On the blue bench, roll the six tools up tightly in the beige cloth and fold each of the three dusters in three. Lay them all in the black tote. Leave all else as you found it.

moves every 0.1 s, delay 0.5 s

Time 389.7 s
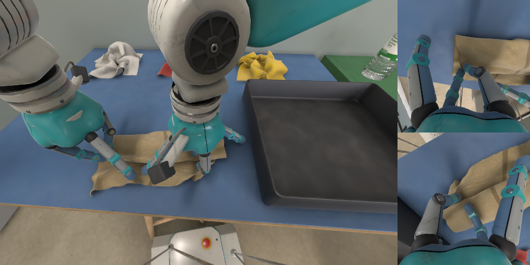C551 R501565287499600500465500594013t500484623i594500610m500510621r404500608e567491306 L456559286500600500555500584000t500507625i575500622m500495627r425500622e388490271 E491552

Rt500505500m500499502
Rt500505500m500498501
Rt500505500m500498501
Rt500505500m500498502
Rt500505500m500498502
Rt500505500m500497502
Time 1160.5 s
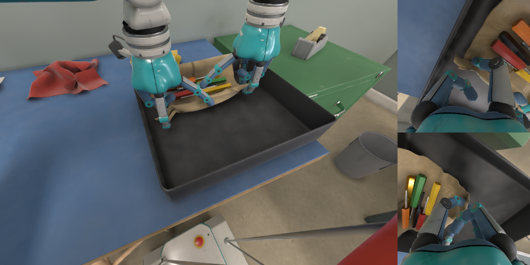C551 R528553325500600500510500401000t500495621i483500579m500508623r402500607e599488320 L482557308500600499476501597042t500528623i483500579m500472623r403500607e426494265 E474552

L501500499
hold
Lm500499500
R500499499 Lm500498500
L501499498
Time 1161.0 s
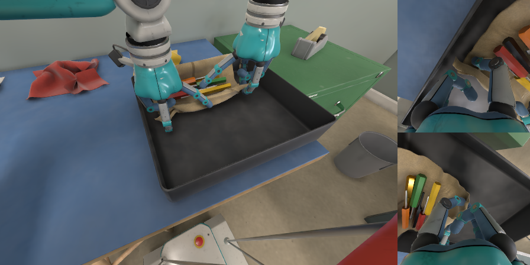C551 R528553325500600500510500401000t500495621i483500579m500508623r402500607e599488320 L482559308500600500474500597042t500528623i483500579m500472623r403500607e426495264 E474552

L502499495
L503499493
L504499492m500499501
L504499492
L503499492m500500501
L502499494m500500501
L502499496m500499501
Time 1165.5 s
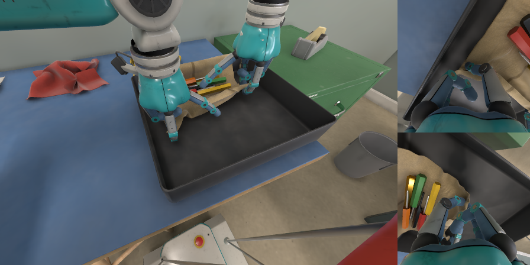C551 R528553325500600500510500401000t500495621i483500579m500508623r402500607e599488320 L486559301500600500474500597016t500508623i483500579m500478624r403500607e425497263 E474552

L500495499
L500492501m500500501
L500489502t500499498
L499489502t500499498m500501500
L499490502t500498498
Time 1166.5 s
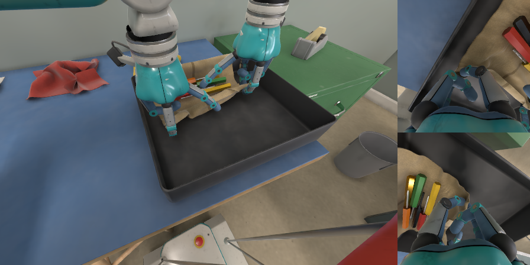C551 R528553325500600500510500401000t500495621i483500579m500508623r402500607e599488320 L485554302500600500474500597008t500499617i483500579m500477625r403500607e424494264 E474552

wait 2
Lt500507502m500496499
hold
Lt500507502m500496499
Lt500507501m500496499
Lt500507501m500496499
Lt500507501
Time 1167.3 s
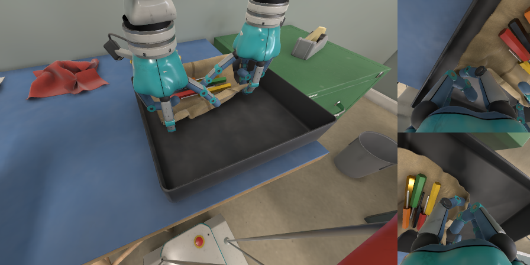C551 R528553325500600500510500401000t500495621i483500579m500508623r402500607e599488320 L485553302500600500474500597007t500499616i483500579m500477625r403500607e424494265 E474552

Lt500507501m500498500
Lt500507500
Lt500507500
Lt500507500
Lt500507500
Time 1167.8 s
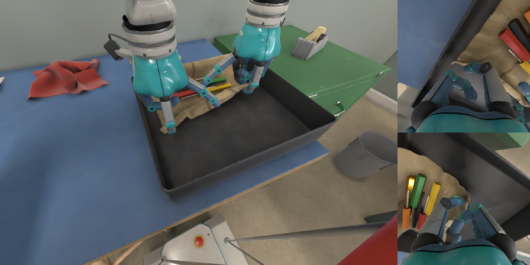C551 R528553325500600500510500401000t500495621i483500579m500508623r402500607e599488320 L485553302500600500474500597025t500510619i483500579m500472623r403500607e424494265 E474552

Lt500506501
Lt500508503
L501502499
L501506498
L501509497
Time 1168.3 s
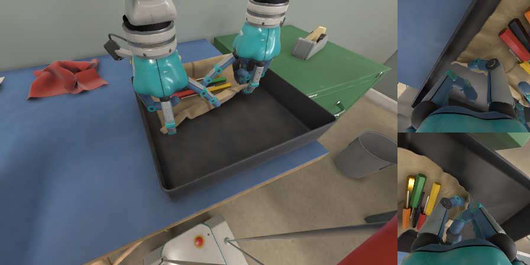C551 R528553325500600500510500401000t500495621i483500579m500508623r402500607e599488320 L485553302500600500474500597036t500521620i483500579m500471623r403500607e424494265 E474552

L501510497t500501501
L501508497
L501505498
L501502499
hold
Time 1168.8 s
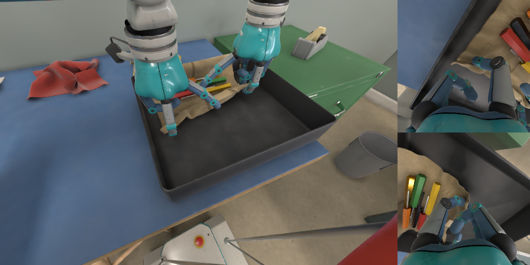C551 R528553325500600500510500401000t500495621i483500579m500508623r402500607e599488320 L485555302500600500474500597045t500529622i483500579m500471623r403500607e425495264 E474552

hold
Lt500492500m500504501
Lt500494502
Lt500494501m500504501
Lt500494501m500504501
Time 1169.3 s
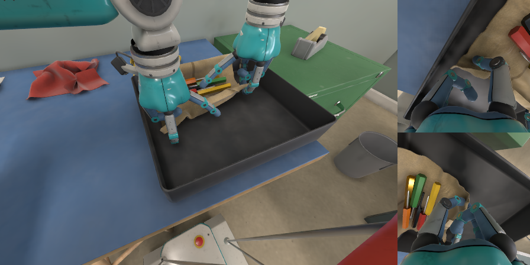C551 R528553325500600500510500401000t500495621i483500579m500508623r402500607e599488320 L486559301500600500474500597046t500530623i483500579m500471623r403500607e425496264 E474552

Lt500493501m500504501
Lt500493500m500504501
Lt500491499m500504501
Lt500489497m500505500
Lt500489497m500506499
Lt500489497m500507499
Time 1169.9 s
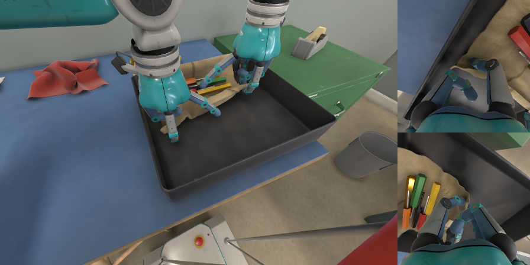C551 R528553325500600500510500401000t500495621i483500579m500508623r402500607e599488320 L486559302500600500474500597033t500523626i483500579m500476625r403500607e425496264 E474552

Lt500490497m500507499
Lm500505499
Lt500497498
Lt500499498m500503499
Lm500503499
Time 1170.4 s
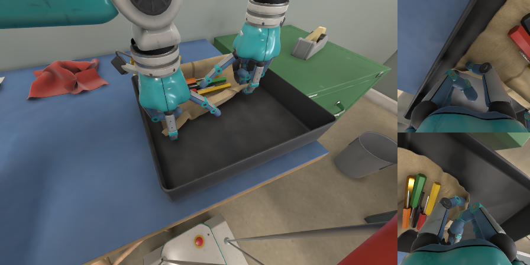C551 R528553325500600500510500401000t500495621i483500579m500508623r402500607e599488320 L486559301500600500474500597016t500510623i483500579m500480625r403500607e425496264 E474552

Lt500499499m500504499
Lt500498498
hold
Lt500498498
Lt500498498
Lt500498498
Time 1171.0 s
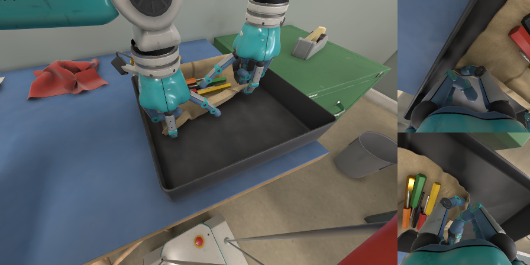C551 R528553325500600500510500401000t500495621i483500579m500508623r402500607e599488320 L486559301500600500474500597001t500502620i483500579m500487624r403500607e425496264 E474552

hold
L500497500
L500494500
L499492501
L499491502
L498491502
L498491502
L498491502
L499492502
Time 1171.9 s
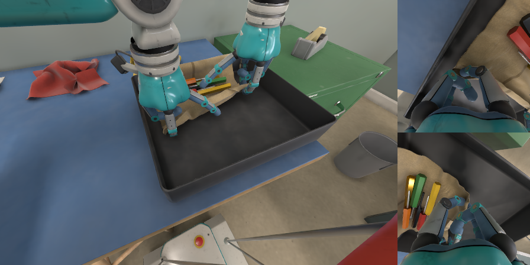C551 R528553325500600500510500401000t500495621i483500579m500508623r402500607e599488320 L486558302500600500474500597000t500500617i483500579m500488624r403500607e425496264 E474552

L499494502e500501500
L499496501
L500497500
hold
hold
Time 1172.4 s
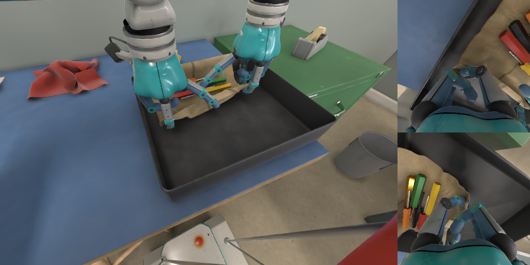C551 R528553325500600500510500401000t500495621i483500579m500508623r402500607e599488320 L484553303500600500474500597000t500500617i483500579m500488624r403500607e424493265 E474552

hold
R501497502 L500496500
R503496504 L499493501
R505494506 L498490502
R506493506 L498488502
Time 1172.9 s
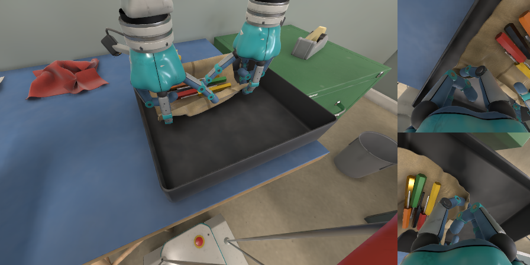C551 R528553325500600500510500401000t500495621i483500579m500508623r402500607e599488320 L484552304500600500474500597000t500500617i483500579m500488624r403500607e424493265 E474552

R507494501499499500500 L500488499499500500500
R507495496 L502490495
R507497491498499499500 L504494491499500499500
R507498488 L505496488498500499500
R507498488498500499500 L506498487498500499500
R506498488498500499500 L507498487498500499500
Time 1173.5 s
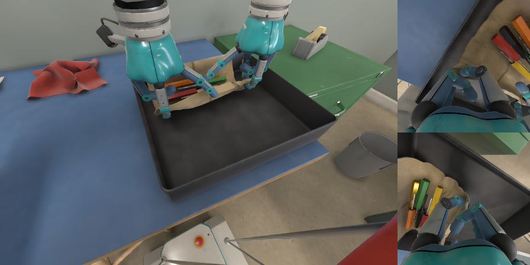C551 R531551328500600500511500401000t500495621i483500579m500508623r402500607e601486320 L483548305500600500474500597000t500500617i483500579m500488624r403500607e423491266 E474552

R506498488498499499500 L506499487498500499500
R506499488498499499500 L505498487498500499500
R506499489 L505498488498500499500
R505498490499500499500 L505498490
R504498492499500499500 L504498492499500500500
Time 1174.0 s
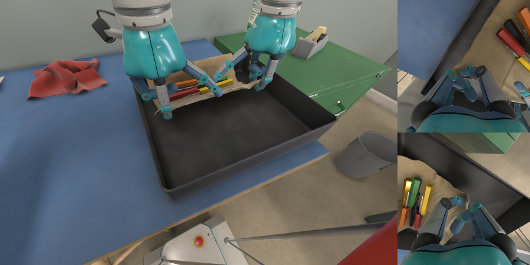C551 R534550323501600496512496401000t500495621i483500579m500508623r402500607e604485318 L486546299502600497475504597000t500500617i483500579m500488624r403500607e423492265 E474552

R503499494 L503499494499500500500
L502499496
hold
hold
hold
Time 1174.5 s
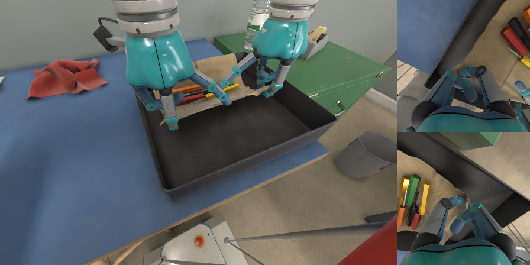C551 R536550317503600494512493401000t500495621i483500579m500508623r402500607e606485317 L489545294503600494474507596000t500500617i483500579m500488624r403500607e423493265 E474552

hold
hold
hold
hold
hold
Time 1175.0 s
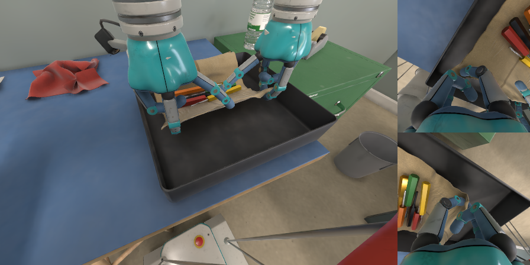C551 R537550316503600493512493401000t500495621i483500579m500508623r402500607e606485317 L489546293503600493474508596000t500500617i483500579m500488624r403500607e423493265 E474552

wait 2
R502498496499500500500 L501498497499500500500
R503498494498500499500 L503498494498500499500
R505499491498499499500 L505498490498500499500
R505499489498499499500 L505499488498500499500
R506498488498500499500 L505499488498500499500
R506498488497500499500 L505498488497500499500
